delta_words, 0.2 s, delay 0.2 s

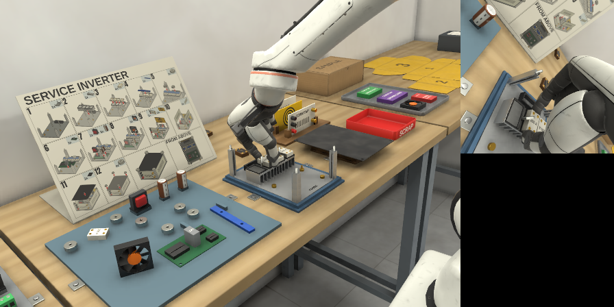R 46 456 955, 30 92 24, -61 -1 79, 19, tips 20 37 176, 22 92 178, 9 62 95, -14 59 85, -31 57 77. Base. Camera 512, -3 42 91, 100 7 0

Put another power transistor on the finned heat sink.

R down 2 tipaway 0 close 3t500501500i500499500m500500499r500500499l500500500 B500500500
